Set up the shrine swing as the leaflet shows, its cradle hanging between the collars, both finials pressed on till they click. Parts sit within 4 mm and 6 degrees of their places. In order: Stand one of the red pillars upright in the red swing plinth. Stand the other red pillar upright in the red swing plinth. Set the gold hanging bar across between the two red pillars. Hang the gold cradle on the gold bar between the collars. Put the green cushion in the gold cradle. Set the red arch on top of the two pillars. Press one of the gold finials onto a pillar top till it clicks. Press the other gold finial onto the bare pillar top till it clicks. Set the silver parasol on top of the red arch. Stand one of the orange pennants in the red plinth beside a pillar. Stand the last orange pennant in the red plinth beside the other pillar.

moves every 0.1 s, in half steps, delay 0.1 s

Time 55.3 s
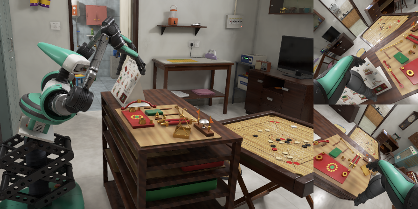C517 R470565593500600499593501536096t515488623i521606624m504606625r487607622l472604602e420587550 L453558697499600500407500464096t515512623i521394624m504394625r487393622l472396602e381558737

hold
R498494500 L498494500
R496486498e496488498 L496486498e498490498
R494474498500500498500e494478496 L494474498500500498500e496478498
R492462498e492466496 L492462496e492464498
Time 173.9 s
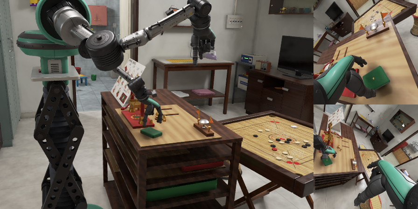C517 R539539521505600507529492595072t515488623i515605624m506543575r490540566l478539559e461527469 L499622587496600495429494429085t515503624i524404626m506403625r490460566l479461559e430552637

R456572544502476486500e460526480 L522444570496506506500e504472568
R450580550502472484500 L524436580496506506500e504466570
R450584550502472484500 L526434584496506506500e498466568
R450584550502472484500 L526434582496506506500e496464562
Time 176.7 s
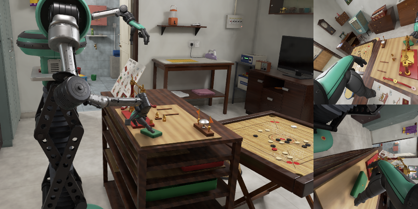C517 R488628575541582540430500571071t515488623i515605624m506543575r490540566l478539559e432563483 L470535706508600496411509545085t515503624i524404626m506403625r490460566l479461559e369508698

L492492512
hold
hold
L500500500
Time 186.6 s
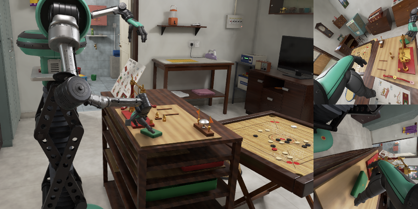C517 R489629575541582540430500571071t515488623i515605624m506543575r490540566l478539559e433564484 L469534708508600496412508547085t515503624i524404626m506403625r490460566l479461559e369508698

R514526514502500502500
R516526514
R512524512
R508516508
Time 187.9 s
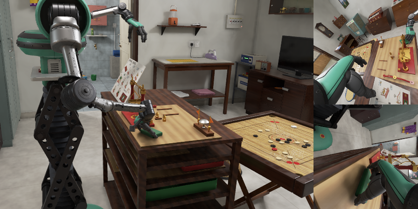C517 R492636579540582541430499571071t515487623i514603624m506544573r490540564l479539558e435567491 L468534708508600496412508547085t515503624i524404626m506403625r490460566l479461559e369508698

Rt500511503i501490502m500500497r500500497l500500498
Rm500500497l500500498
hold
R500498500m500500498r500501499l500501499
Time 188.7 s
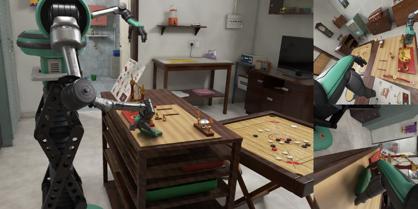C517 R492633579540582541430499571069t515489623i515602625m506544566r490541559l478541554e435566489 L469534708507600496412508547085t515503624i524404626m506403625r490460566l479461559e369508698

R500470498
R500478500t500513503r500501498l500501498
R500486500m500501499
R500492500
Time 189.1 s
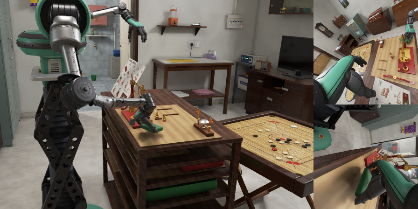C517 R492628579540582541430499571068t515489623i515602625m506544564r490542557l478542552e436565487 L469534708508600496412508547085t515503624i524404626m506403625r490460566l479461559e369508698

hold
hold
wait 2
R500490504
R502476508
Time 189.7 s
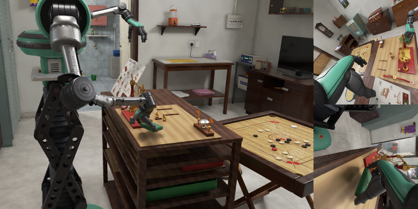C517 R492627579540582541430499571069t515489623i515601625m506545563r490542557l478542551e436565487 L469534708508600496412508547085t515503624i524404626m506403625r490460566l479461559e369508698

R504452512502500500500
R504434516504502500500
R506418522504502500500
R508408524504502502500
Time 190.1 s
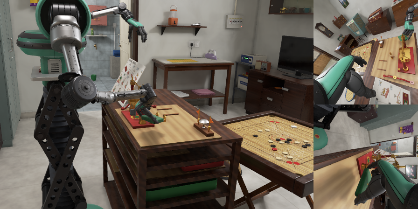C517 R493613583541581542431498572069t515489623i515601625m506545563r490542557l478542551e438563486 L469534708507600496412508547085t515503624i524404626m506403625r490460566l479461559e369508698

R508404526504502502500
R508404526504504502500e522498508
R506406526504504502500 Le496496500
R506404526504502500500
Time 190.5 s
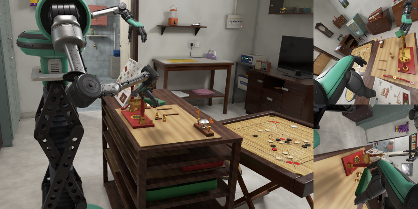C517 R495593588541581543433495574069t515489623i515601625m506545563r490542557l478542551e443562487 L469534708507600496412508547085t515503624i524404626m506403625r490460566l479461559e369508698

R508402526504502500500
R506408526504502502500
R498418530504502502500
R486434532502504500500
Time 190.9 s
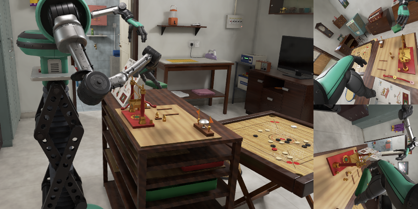C517 R496573594541580544434492575069t515489623i515601625m506545563r490542557l478542551e451560491 L469534708508600496412508547085t515503624i524404626m506403625r490460566l479461559e369507698

R466460538498506498500
R448484546496506496500
R432504552494506494500e490524534
R422518554494508494500e480528540
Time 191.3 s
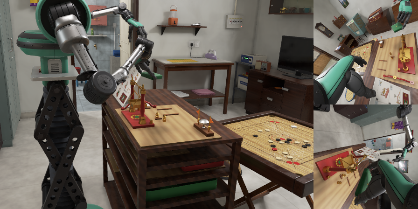C517 R486569603545580540437497578069t515489623i515601625m506545563r490542557l478542551e452562497 L469534708507600496412508547085t515503624i524404626m506403625r490460566l479461559e369508698

R418522554492508496500e478528544
R420522554492508496500e478526550
R420522554492508494500e476526554
R420524554492508494500e472526556
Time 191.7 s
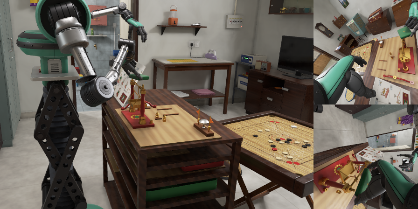C517 R469574615550580532442504582069t515489623i515601625m506545563r490542557l478542551e447568508 L469534708507600496412508547085t515503624i524404626m506403625r490460566l479461559e369508698

R426528552494508496500e468524554
R432536546496510496500e462520544
R446550534500512498500e456518522
R462564524504514500500e452516502
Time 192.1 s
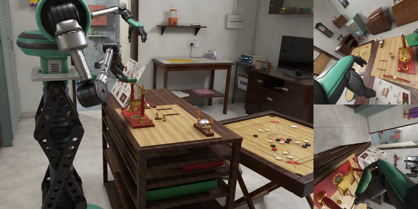C517 R455582625555580525449508586069t515489623i515601625m506545563r490542557l478542551e439573517 L469534708507600496412508547085t515503624i524404626m506403625r490460566l479461559e369508698

R476580514506518500500e448512484
R486588506510518500500e448508474
R492586502510518502500
R494578502508516502500
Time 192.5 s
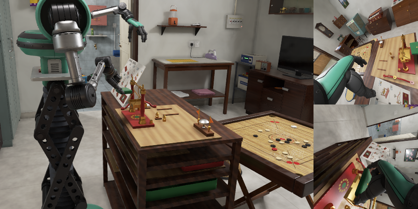C517 R451599627557579522461503592069t515489623i515601625m506545563r490542557l478542551e428575513 L469534708508600496412508547085t515503624i524404626m506403625r490460566l479461559e369508698

R496554502506512500500t500515503i500488502m500500499r499501499
R498532500506506500500
R500514500
hold
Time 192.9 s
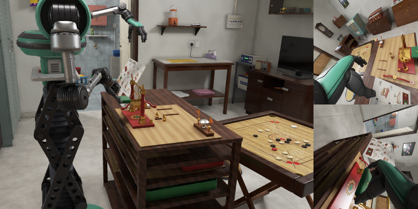C517 R450608627558579521466499594068t515491624i515602624m506545562r489543556l478542551e424576512 L469534708508600496412508547085t515503624i524404626m506403625r490460566l479461559e369508698

R502500500500500500500
hold
Rt500513503i500487503
hold
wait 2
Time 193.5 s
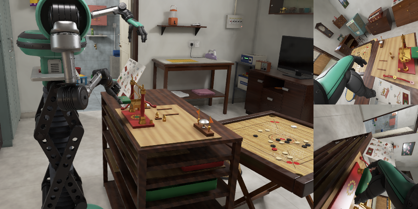C517 R450608627558579521466499594068t515490624i515602624m506545562r489543556l478542551e424576512 L469534708508600496412508547085t515503624i524404626m506403625r490460566l479461559e369508698

hold
R502498498
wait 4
R502498500
R504498500498502502500
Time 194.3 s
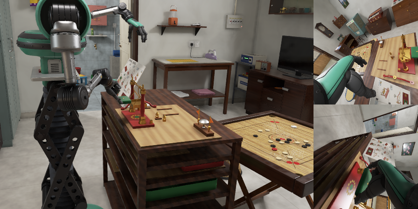C517 R451608627558579521466499594068t515490624i515602624m506545562r489543556l478542551e424576512 L469534708508600496412508547085t515503624i524404626m506403625r490460566l479461559e369508698

R506498502
R508498502498500502500
R512496502498500502500
R518496504498500504500
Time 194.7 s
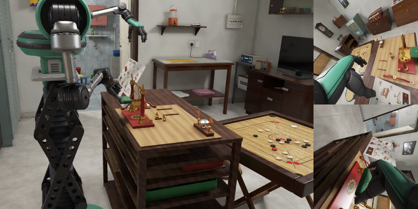C517 R452607627557580520467500594068t515490624i515602624m506545562r489543556l478542551e426576513 L469534708508600496412508547085t515503624i524404626m506403625r490460566l479461559e369508698

R522496506498500506500
R526498508498500506500
R528500510496500508500 L500500500
R528500510496500510500t499514503i501486503
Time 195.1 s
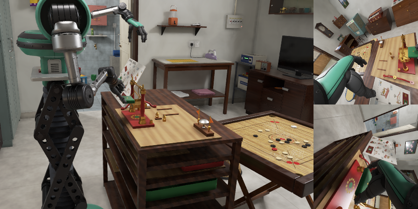C517 R457607629553582518467500594068t515490624i515602624m506545562r489543556l478542551e430575516 L469534708508600496412508547085t515503624i524404626m506403625r490460566l479461559e369508698

R528500508496500512500
R526502508494500514500
R522502508494500516500
R520500508496500514500
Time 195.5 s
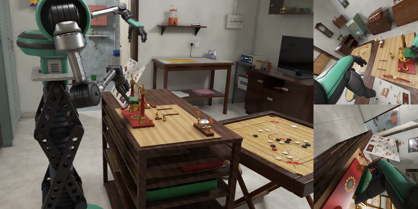C517 R462608631545588515467501594068t515490624i515602624m506545562r489543556l478542551e436574520 L469534708508600496412508547085t515503624i524404626m506403625r490460566l479461559e369508698

R520500506496500514500e532490514
R518502506496500512500e536488512
R516502506496500510500e532490510
R510502502e518494506
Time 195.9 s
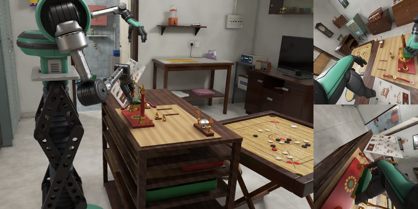C517 R466608632537592512467501594068t514490624i515602624m506545562r489543556l478542551e443572523 L469534708508600496412508547085t515503624i524404626m506403625r490460566l479461559e369508698

R506500500498500504500
R502500500
hold
hold
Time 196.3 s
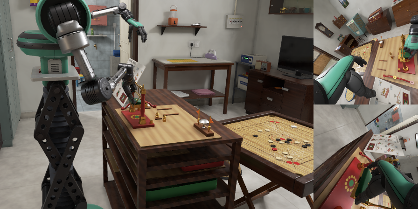C517 R467609632534593511467501594068t514490624i515602624m506545562r489543556l478542551e444572524 L469534708508600496412508547085t515503624i524404626m506403625r490460566l479461559e369508698

Rt501514503i500486503
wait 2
Rt501507502i500493502
Rt499500500i500499500
Rt499499500i500501500
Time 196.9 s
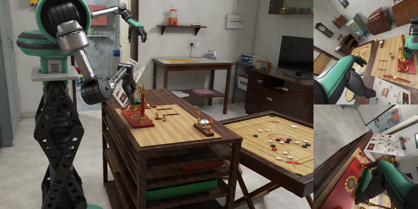C517 R467609632534593511467501594070t515489623i515603624m506545562r489543556l478542551e444572524 L469534708508600496412508547085t515503624i524404626m506403625r490460566l479461559e369508698

Rt499499500i500501500
Rt500499500i500501500
Rt500498500i500501500
Ri500502499
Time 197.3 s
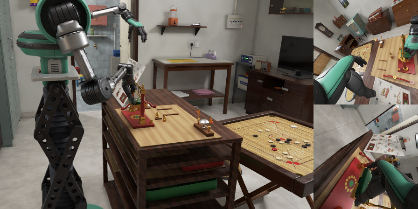C517 R467609632534593511467501594074t514487623i515606623m506545562r489543556l478542551e444572524 L469534708508600496412508547085t515503624i524404626m506403625r490460566l479461559e369508698

Rt500499500
R498500498i501503499
R496500498
R490498496
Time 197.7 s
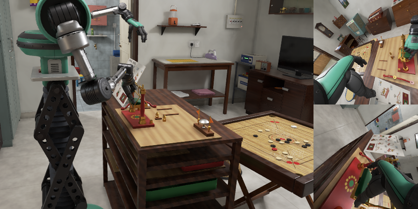C517 R467609632534593511467501594075t514486622i516608623m506545562r489543556l478542551e443572524 L469534708508600496412508547085t515503624i524404626m506403625r490460566l479461559e369508698

R482498494i500501500
R478498492t501501500i500499500m500499505r500498503l501498502
R478498490i500498501m500498507r500499503l500499503
R482496492i499498501m500498508r500498507l501498506
